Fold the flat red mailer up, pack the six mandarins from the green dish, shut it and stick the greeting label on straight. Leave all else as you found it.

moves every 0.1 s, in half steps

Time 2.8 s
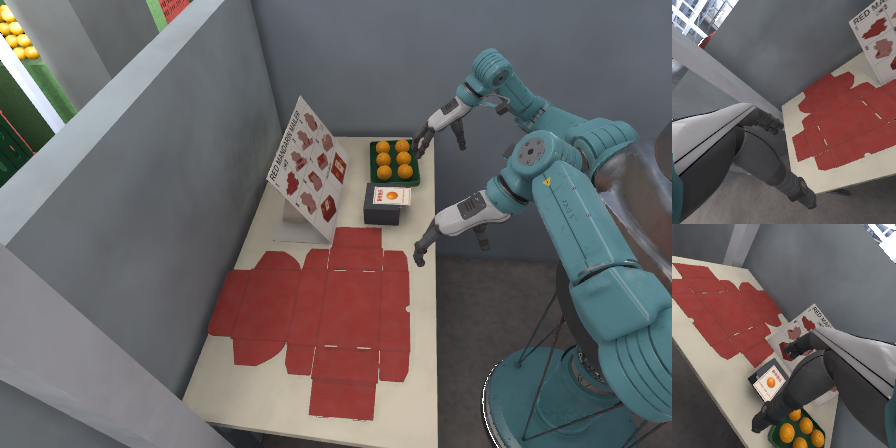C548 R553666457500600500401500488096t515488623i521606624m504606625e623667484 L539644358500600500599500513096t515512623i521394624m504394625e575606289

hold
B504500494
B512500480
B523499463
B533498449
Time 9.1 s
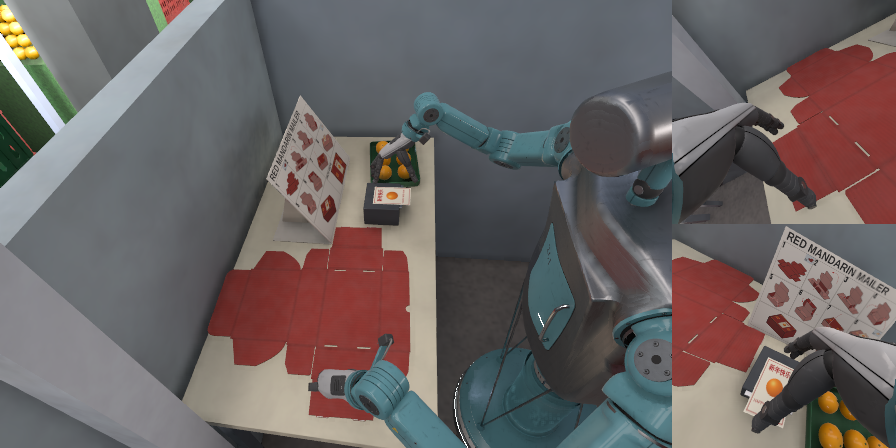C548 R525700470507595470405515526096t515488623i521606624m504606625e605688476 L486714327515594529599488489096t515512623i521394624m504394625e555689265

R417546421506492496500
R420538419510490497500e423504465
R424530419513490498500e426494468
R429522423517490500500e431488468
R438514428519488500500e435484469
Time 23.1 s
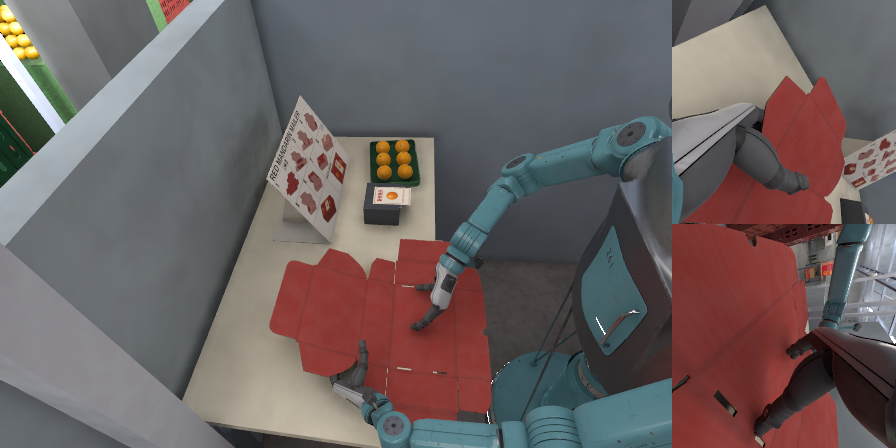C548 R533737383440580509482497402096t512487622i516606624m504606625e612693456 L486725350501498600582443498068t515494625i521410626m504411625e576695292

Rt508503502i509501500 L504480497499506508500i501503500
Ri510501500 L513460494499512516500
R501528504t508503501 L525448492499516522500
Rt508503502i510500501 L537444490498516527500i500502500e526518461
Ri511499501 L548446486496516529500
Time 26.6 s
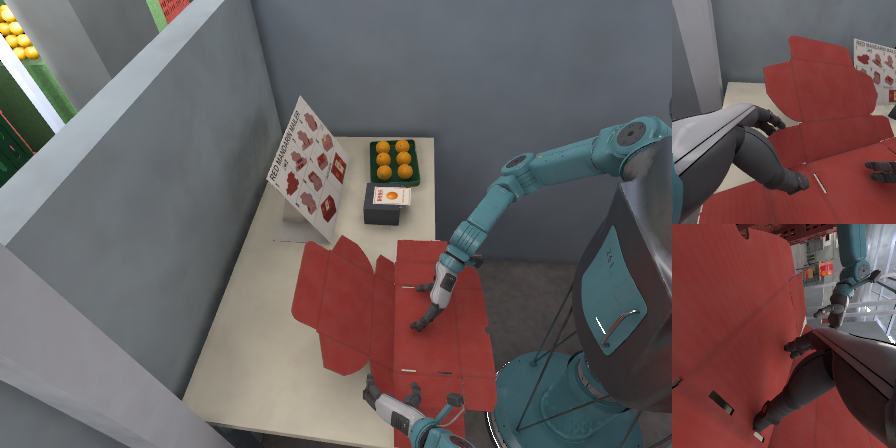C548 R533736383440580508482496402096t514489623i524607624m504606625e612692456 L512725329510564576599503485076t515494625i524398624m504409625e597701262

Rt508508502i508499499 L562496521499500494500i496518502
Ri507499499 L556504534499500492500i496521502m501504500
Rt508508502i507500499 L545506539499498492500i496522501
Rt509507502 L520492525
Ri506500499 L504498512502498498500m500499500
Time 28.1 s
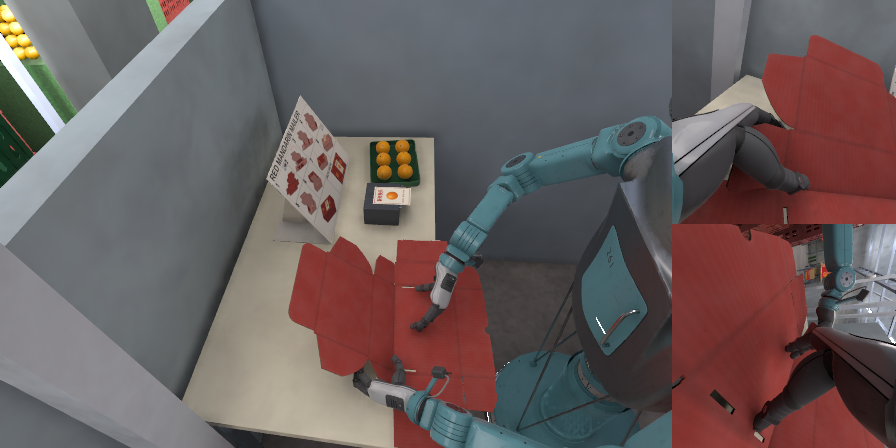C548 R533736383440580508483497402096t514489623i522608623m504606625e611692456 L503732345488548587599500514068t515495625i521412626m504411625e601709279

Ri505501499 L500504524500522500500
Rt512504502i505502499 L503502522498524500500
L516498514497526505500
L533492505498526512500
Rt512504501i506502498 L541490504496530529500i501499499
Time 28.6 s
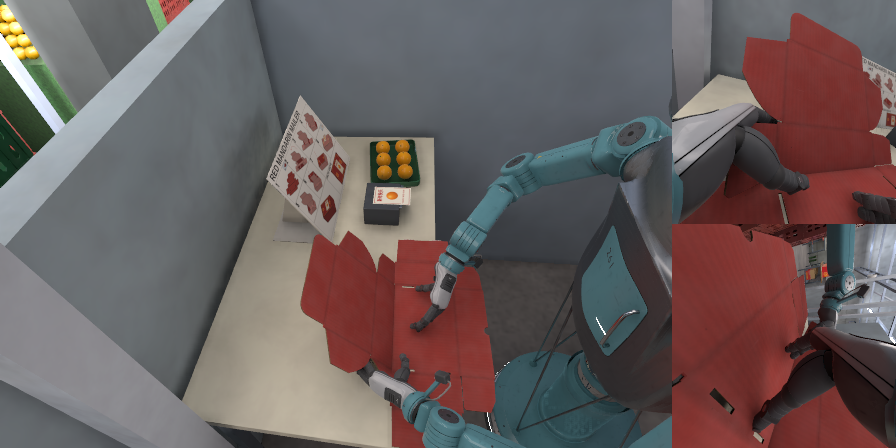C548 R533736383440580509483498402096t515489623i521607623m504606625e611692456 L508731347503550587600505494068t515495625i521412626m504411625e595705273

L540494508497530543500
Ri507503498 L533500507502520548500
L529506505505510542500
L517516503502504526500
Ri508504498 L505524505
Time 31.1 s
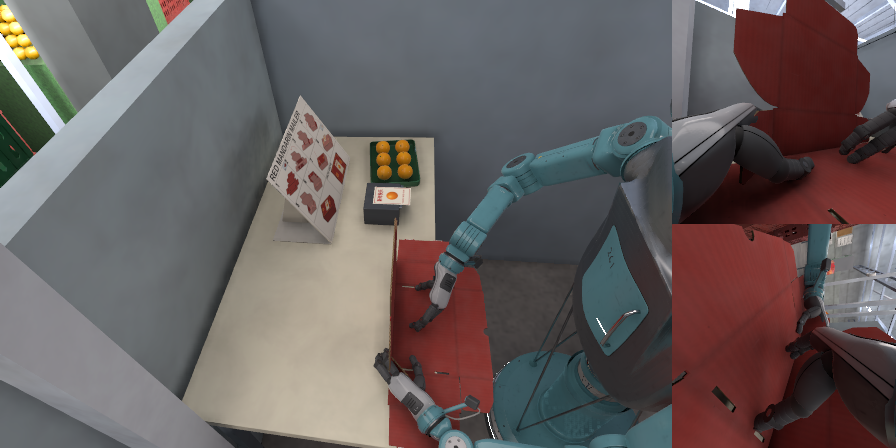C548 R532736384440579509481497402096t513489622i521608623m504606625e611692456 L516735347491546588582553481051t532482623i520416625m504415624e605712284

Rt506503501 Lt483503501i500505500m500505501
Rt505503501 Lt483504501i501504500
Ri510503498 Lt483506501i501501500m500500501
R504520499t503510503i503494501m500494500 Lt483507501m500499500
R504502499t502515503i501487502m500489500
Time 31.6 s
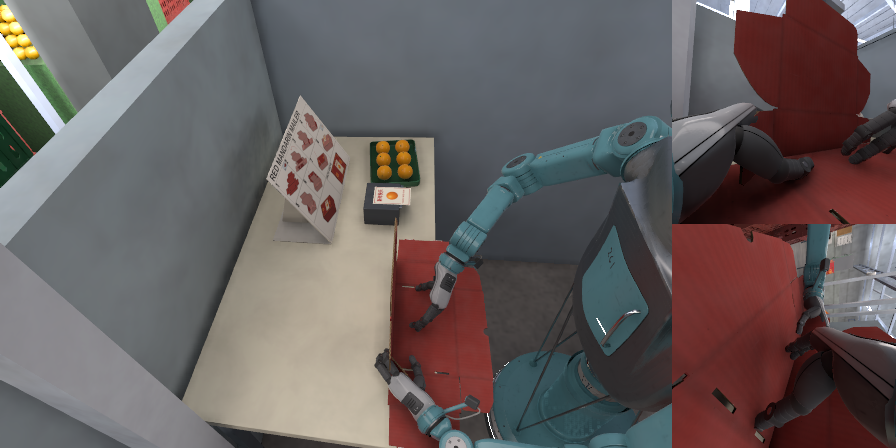C548 R533736383441580509481497402096t513492623i520607624m504603625e611692456 L516735347490545589582554481048t532481623i521418625m504419625e605712285

R502482502t502515502i501486502m500488500 Li500500501
R499466504i501489501m500488500 Lt483507501
R495458509496510488500t500499500i500495500m500495500
R495462521483526472500t500500499i500495500m500496500 Li500502500
R493464533476538461500t500501500i500495500 Lt483508501
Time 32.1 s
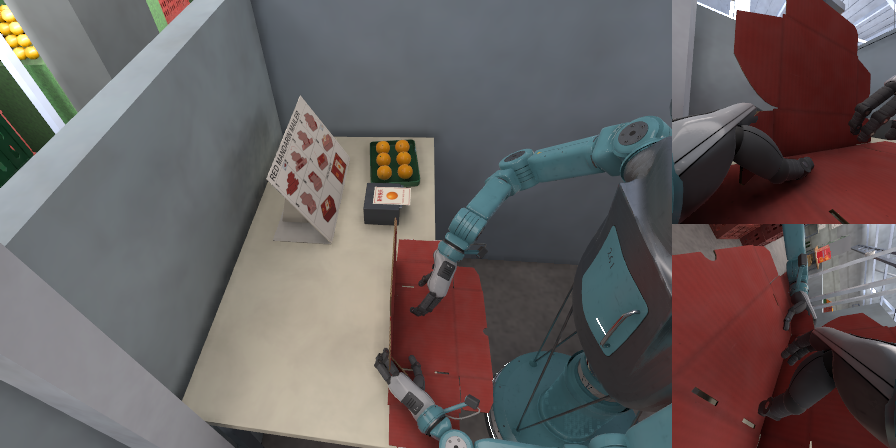C548 R534727387454588511468495405072t515504624i521591625m504590625e609690458 L516735347490545588582554481049t532482623i520417626m504418625e605712285

R494466537475542455500t501514500i499494501m500496500
R494468537475542455500t500501500i500498500m500499500 Li501501500
R494468537473542458500
R494470539473542458500m500501500
R494470541475542455500t500497500
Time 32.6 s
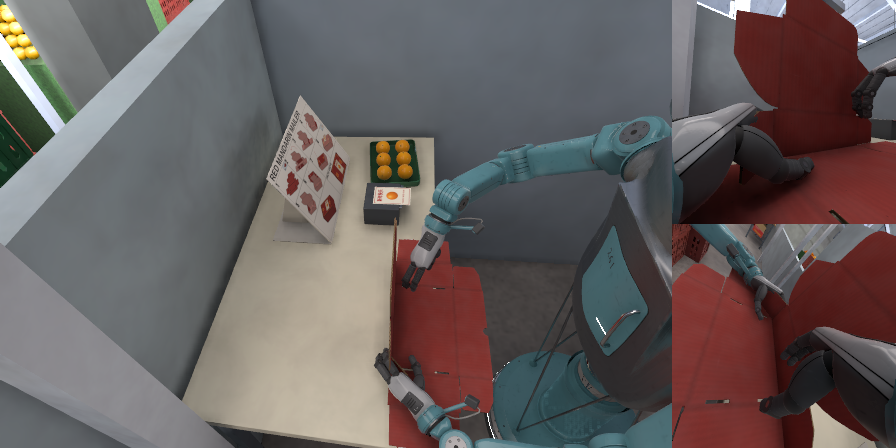C548 R535717396495600497432494427067t515506624i521588625m504588625e607686460 L516735347490545589582554481049t532482623i521417626m504418625e605712285

R494476541471542460500
R494486541465544471500e522496523
R497496543460546478500
R497500545457546485500
R497504545458548488500
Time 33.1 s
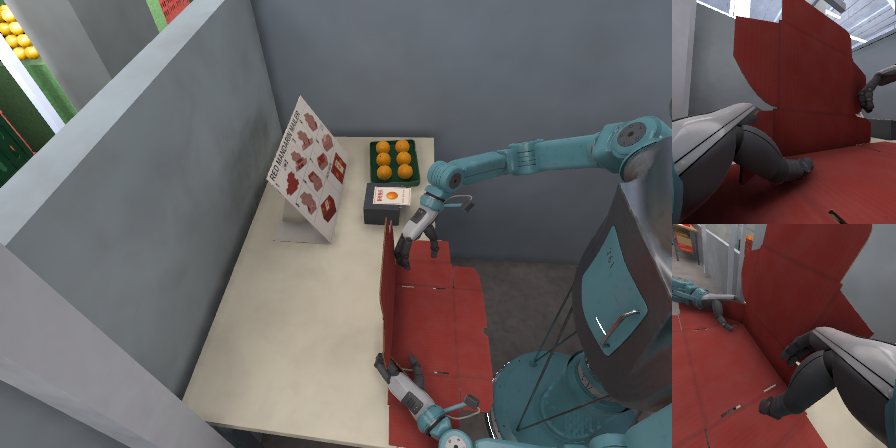C548 R536714407509591460407493464068t515505624i521588625m504588625e615686466 L516735347491545589582554481049t532482623i521416625m504418625e605712285

R499506543458548488500 L503524506
R499506543456548489500
R501508542456548489500m500501500
R492510538462542488500
R472512531470532491500
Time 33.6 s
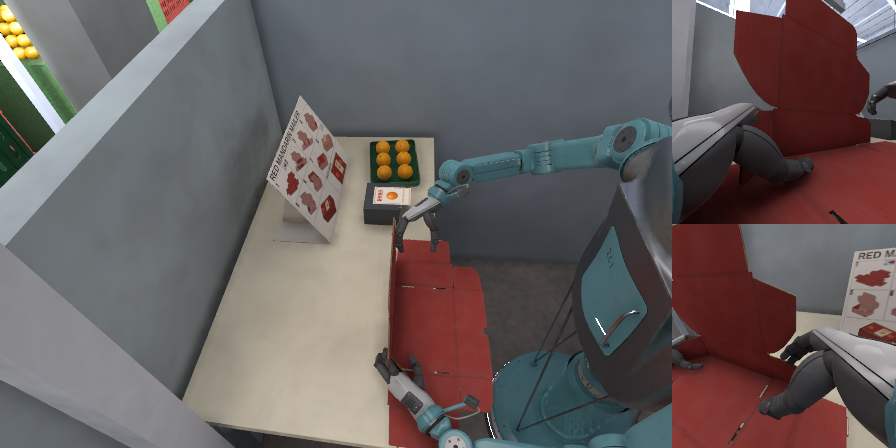C548 R535714415495571429400497505068t515505624i521588625m504588625e631690469 L516735347491546589582554481049t532482623i521416626m504418625e605712284

R457520521481520495500
R451536510
R467550499498502500500
R498558488
R529546481
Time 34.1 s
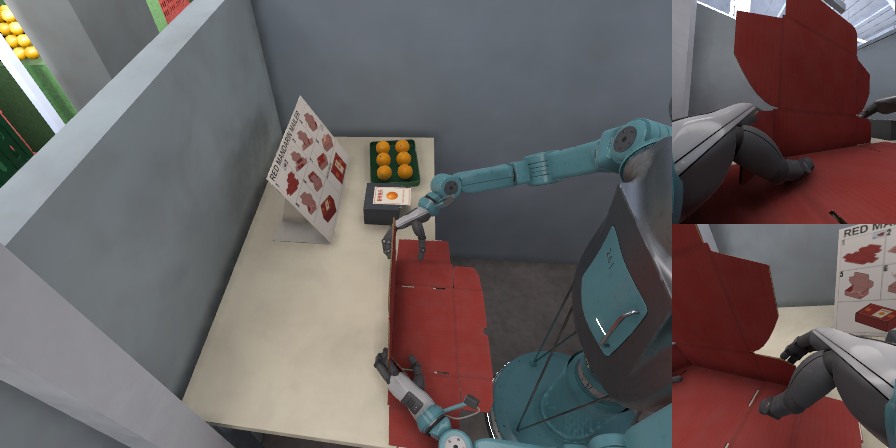C548 R528724416489564424401500514069t515505624i521588625m504589625e628695463 L515735347490545589582554481049t532482623i521417626m504418625e605712285

R555524475502502500500
R559508462502504500500
R547502440500506498500
R526502423500512498500
R503506418500520500500
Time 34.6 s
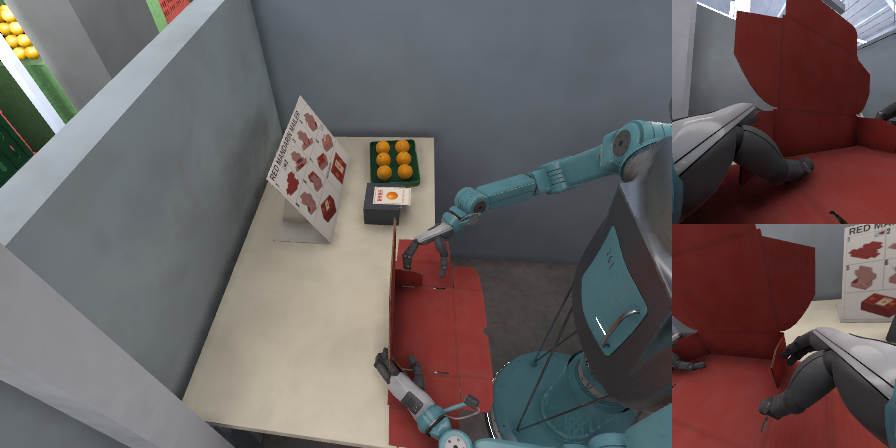C548 R540726402483565426402500522069t515505624i521590625m504589625e639700460 L515735347490545589582554482049t532482623i521417626m504418625e605712285

R485508421500530500500i500497500
R470510428500538500500
R461508443500536500500
R458506462500528500500
R464506479500516498500e480510449
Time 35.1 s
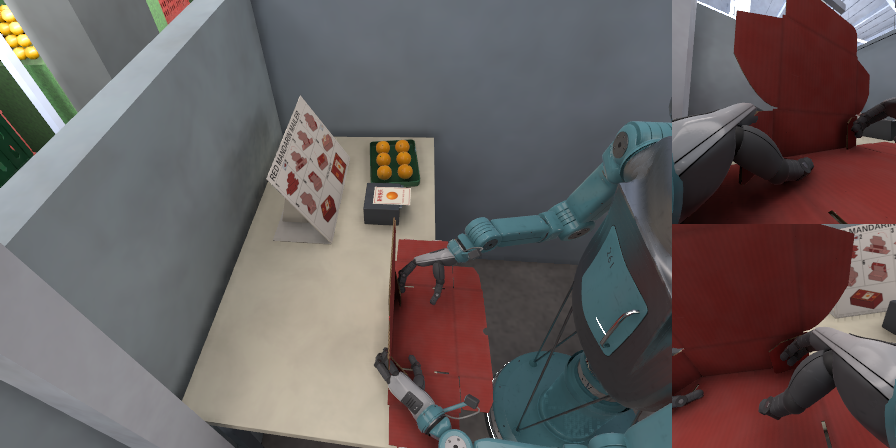C548 R532727387463564433413500549068t515505624i521587625m504588625e639714431 L516735347491545589582554481049t531482623i521417626m504418625e605712285

R480504491i500501501e486500486
R505498519500488500500i500501500e500488549
R532490562500464500500i500502500e508456638
R541486593500452500500m500502500
R526488603500454500500i500502500
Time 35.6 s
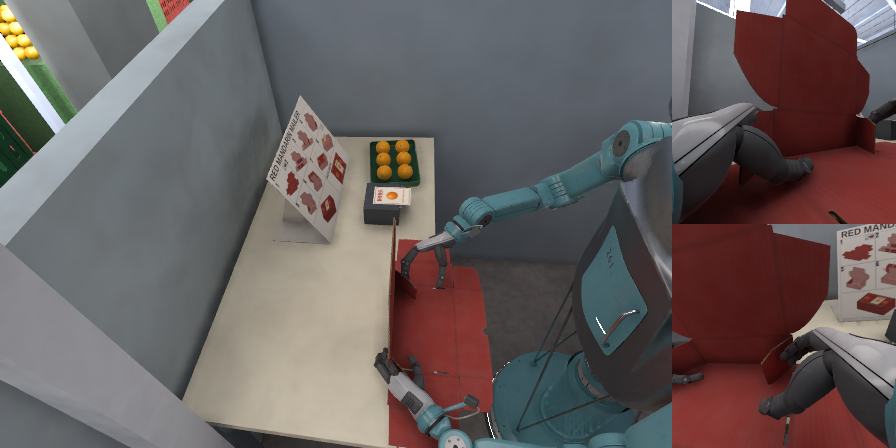C548 R537725398476565427405500531068t515505624i521588625m504589625e639705452 L515735347491545589582554481049t532482623i521416625m504418625e605712285

R507492598500462498500i500501500m499500500e486412616
R498494567500478498500m500499500
hold
R499502504
hold
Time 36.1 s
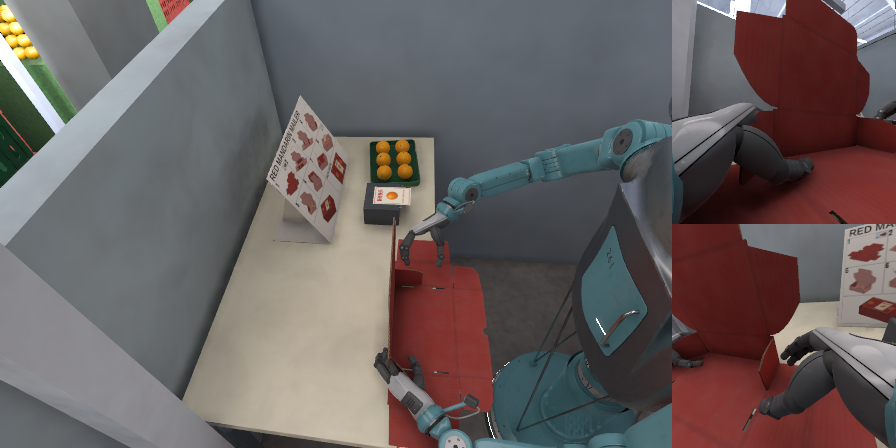C548 R539724411490565424401500514069t515505624i521589625m504588625e637694467 L515735347490545589582554482049t532482623i521417626m504418625e605712285

hold
hold
R496502501
R494504501
R494504501
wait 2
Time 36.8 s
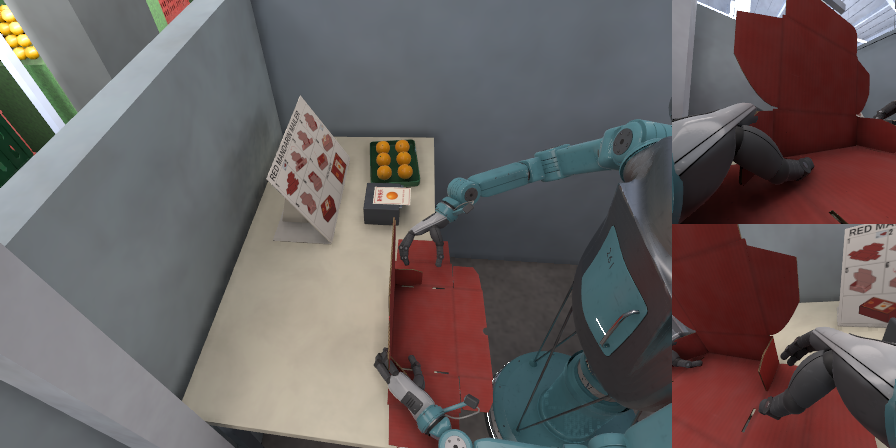C548 R539724411490565424401500514069t515505624i521589625m504588625e636694467 L515735347490545589582554482049t532482623i521417626m504418625e605712285

R539494490504500528500
R581484477510502553500
R598484468514502563500
R597492460514500563500
R595514446514502563500
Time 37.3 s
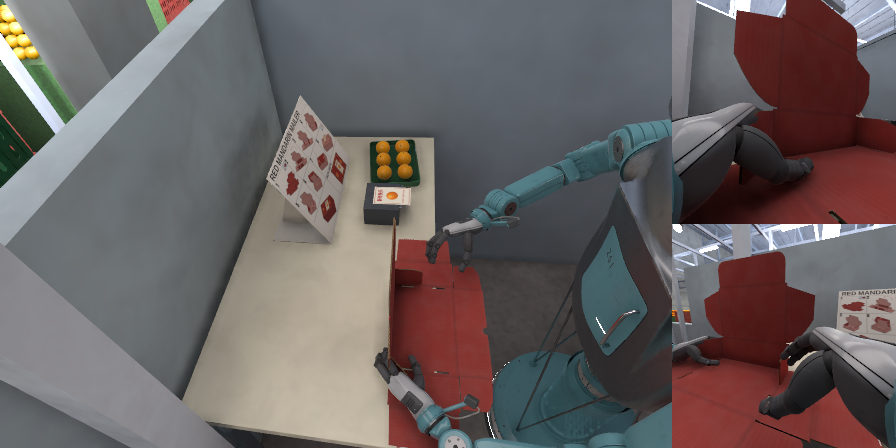C548 R554721407465562430408463513069t515505624i521589625m504588625e661694466 L515735348491545589582554481049t532482623i521417626m504418625e605712285

R589532433512504561500
R580544429511502557500
R566550431510502551500
R532556436508500535500
R495556444503500518500
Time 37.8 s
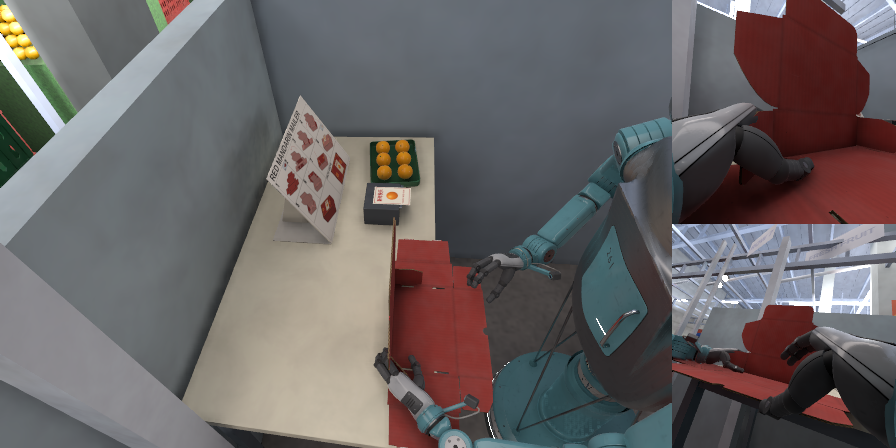C548 R575730390435543438439421509069t515505624i521589625m504588625e671700453 L515735347490545589582554482049t532482623i521417626m504418625e605712285

R460532462
R442504479
R450480480501498492500
R465466471499498484500
R472456462496500476500
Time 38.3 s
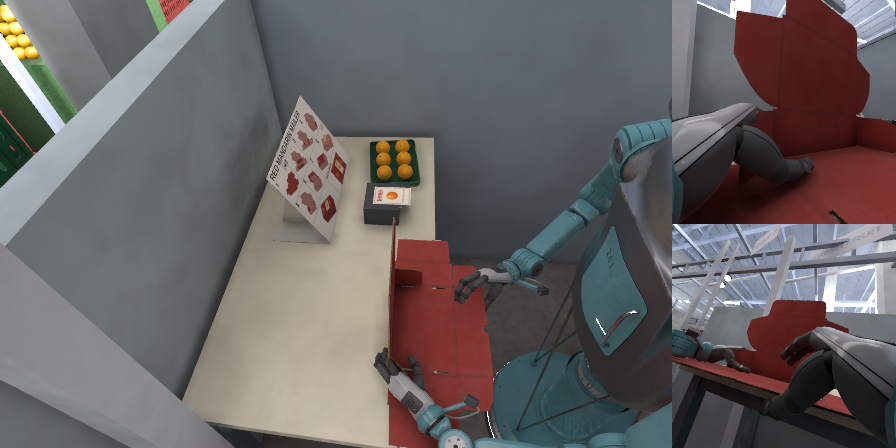C548 R564732379435544438439421508070t515503624i521589625m504588625e664707446 L515735348490545589582554482049t532482623i521417626m504418625e605712285

R469454456495502470500
R459456458494500464500t501504500
R448462464493500459500
R437470476495500454500t501506501
R431478487496500452500e434524405
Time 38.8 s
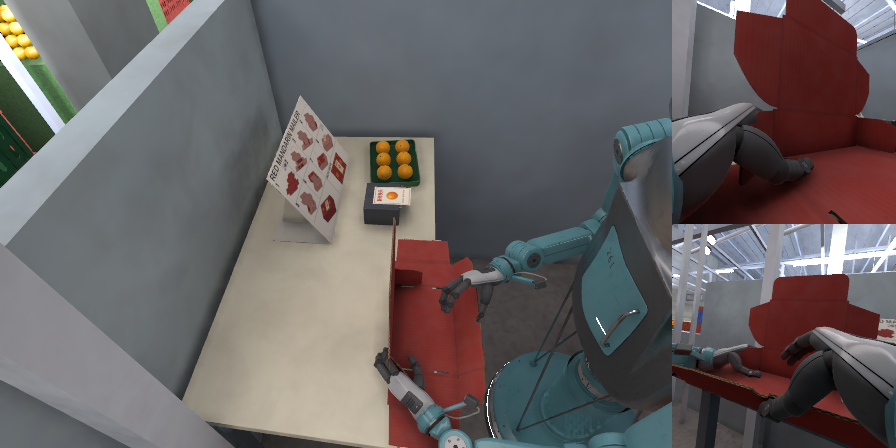C548 R554722369454560435416447511072t514502624i521589625m504588625e664714421 L515735348490545589582554481049t531482623i521417626m504418625e605712285

R426488495499504456500t501506501e409516448
R425498502506506459500t502509501e397510478
R432506507509508468500t502511501e405502499
R441512509513508480500t503512501e423498510
R449518512514506488500t503512501e438494520
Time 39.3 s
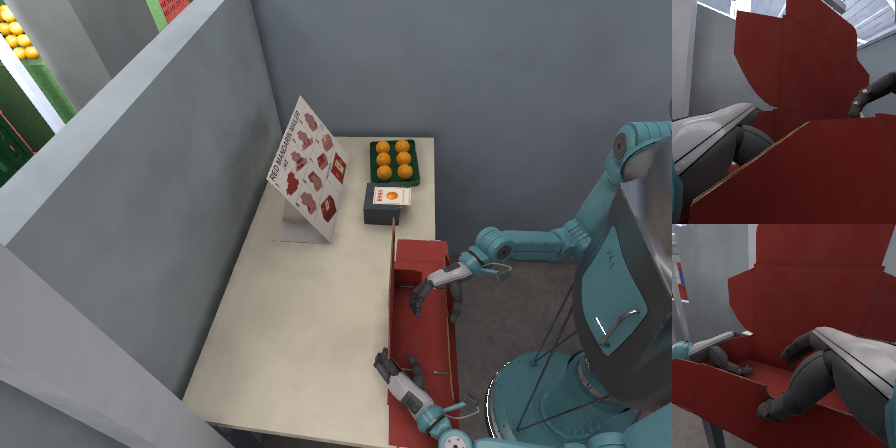C548 R540722369473574438404475513073t515500624i521589625m504588625e640716416 L515735348490545589582554482049t531482623i521417626m504418625e605712285

R457520513511504492500t501512501e451492524
R473514508507502495500t500511500e470494517
R491506509502502500500t498510500e494498515
R520492525500502512500e530500548
R549482543499500522500t496508500e568500570
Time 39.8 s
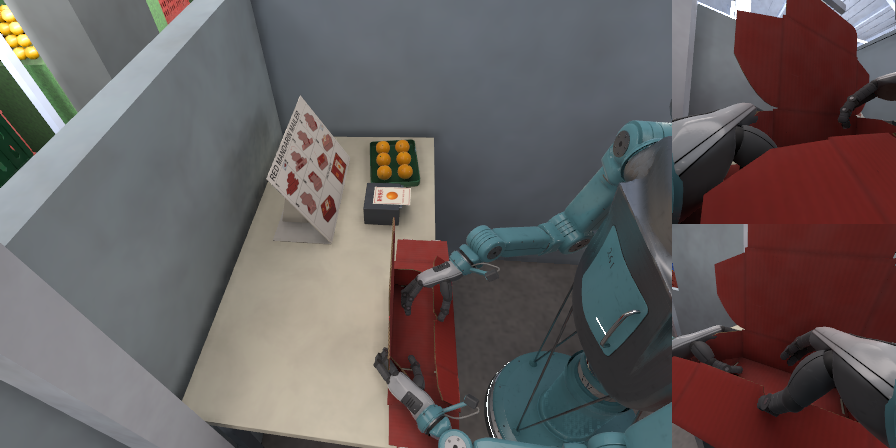C548 R536723373473578444404476513064t518509625i521589625m504588625e636715423 L515735348490545589582554482049t531482623i521417626m504418625e605712285

R567486552502498526500
R571496554504500526500t496501499
R571504553506500523500t497499499
R565510550507500521500t497498499
R539510530t498497500
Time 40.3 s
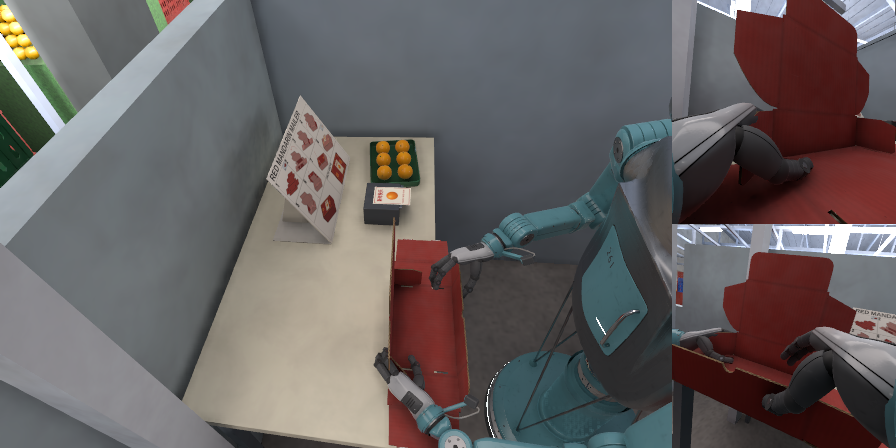C548 R554721387456572447412455512063t514511624i521589625m504588625e662710438 L515735348490545589582554482049t531481623i520416625m504418625e605712285

R511506508501500504500t501495500
R498502500t502495500
Rt502496500
hold
R497504505
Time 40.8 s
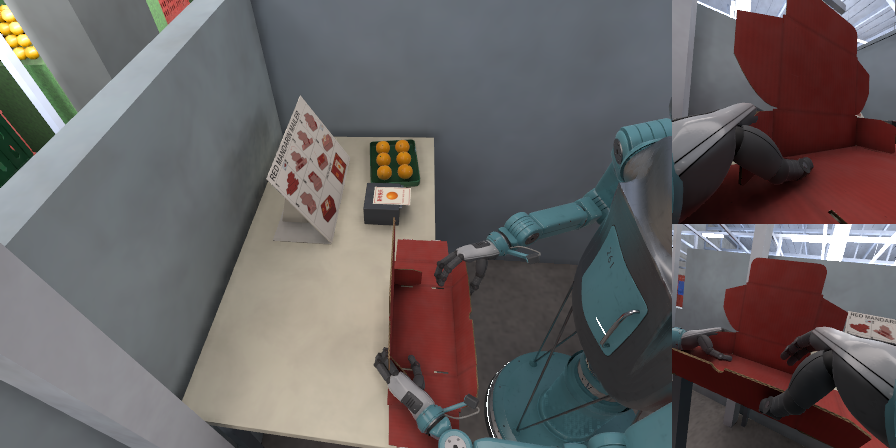C548 R556721388454571447413453512068t515505624i521589625m504588625e665709439 L515735348490545589582554482049t531481623i520416626m504418625e605712285

R501506534504500499500
R504508566508500501500
R507508582510500500500
R505508580510500500500
R490502566508500499500
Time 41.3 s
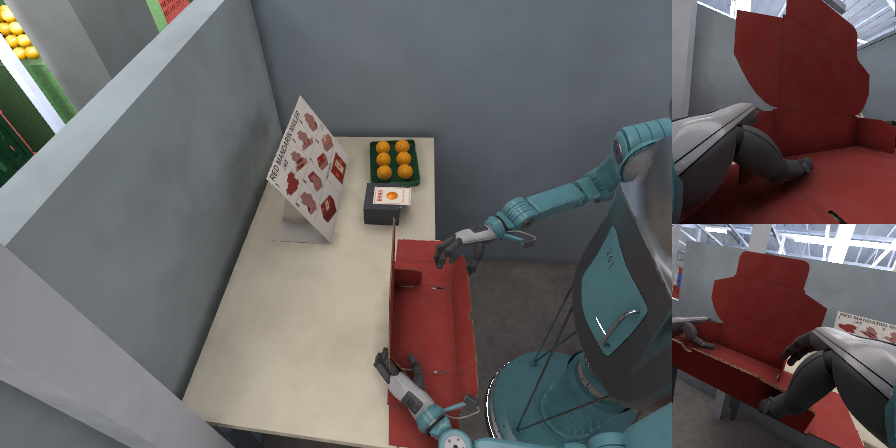C548 R558723405454574452413451508069t515505624i521589625m504588625e668701454 L515735348490545589582554482049t531482623i520416626m504418625e605712285

R469496547506500499500
R448488516504498499500
R435482486500494500500
R437484459500484500500
R450488439500474500500t501502501
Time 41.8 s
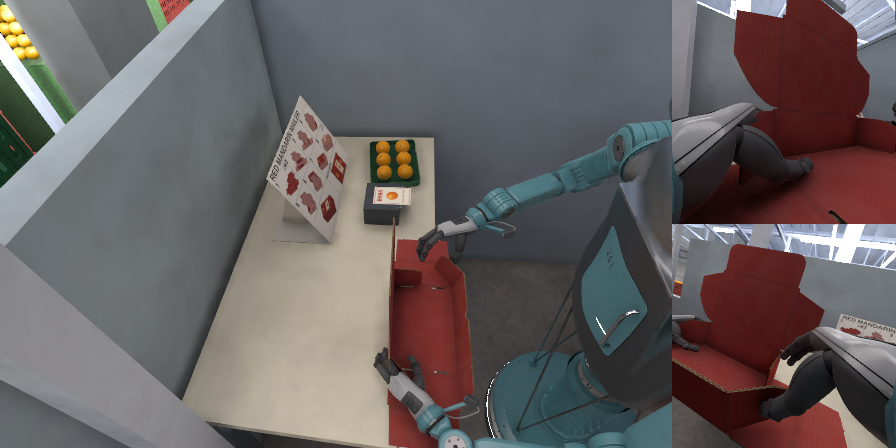C548 R546719407457576451413451502070t514503624i521589625m504588625e652699461 L515735348490545589582554482049t531482623i520416626m504418625e605712285

R470496424500460500500t502503501
R484504424500452500500
R492508451500462498500
R498508476498476498500t502502500
R501506482498480498500t502501500e459458521
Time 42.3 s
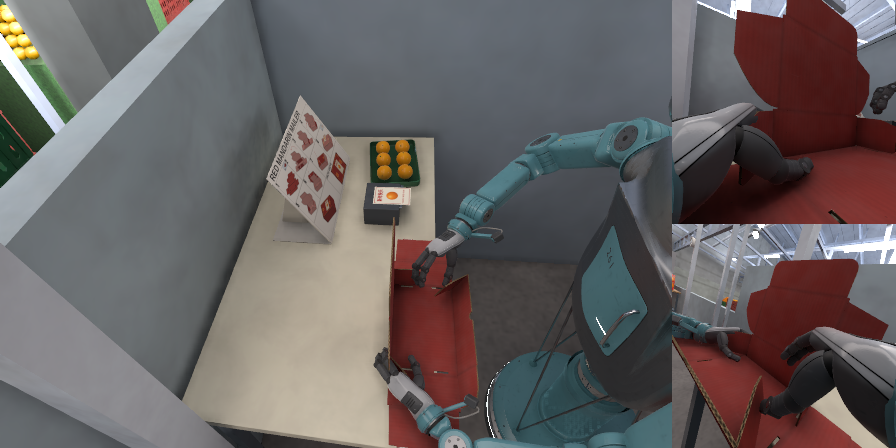C548 R543719391475576440417451473068t514506625i521589625m504588625e630687471 L515735348490545589582554482049t531482623i520416626m504418625e605712285

R501506482500480500500e458460515
R499506482500480500500t502500500e456458513
R496508488500484498500e466476503
R498506486500484498500t501499500e486508490
R508508474500474498500e496534476
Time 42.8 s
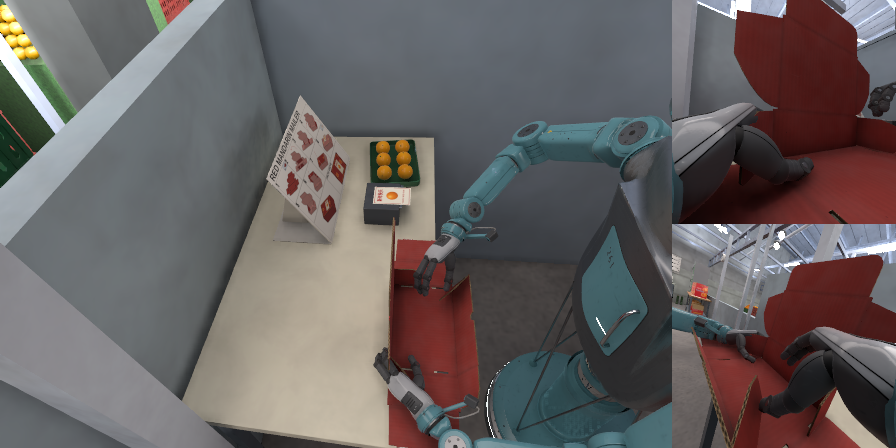C548 R543721387485576437422452460067t516507625i521589625m504588625e621680473 L515735348490545589582554482049t532482623i521417626m504418625e605712285

R517510467500464500500e493538469
R514506475498472500500t501499500
hold
R497502505500504500500
R492500513502516500500t500499499
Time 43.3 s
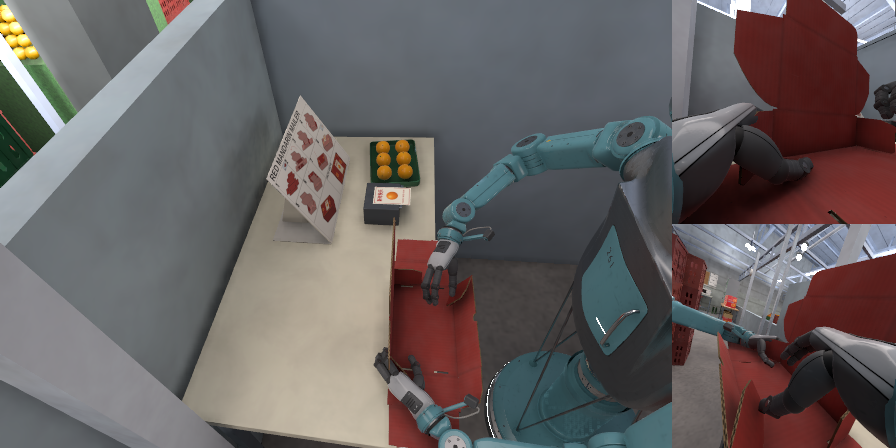C548 R547721382497576434431451446068t516506625i521589625m504588625e620686469 L515735348490545589582554482049t531481623i521416626m504418625e605712285

R493498519502520500500t500498499
R493496519500520500500
R493496519500520498500
R491498522500522498500t500499500e501468522
R495496519498520500500e513484516
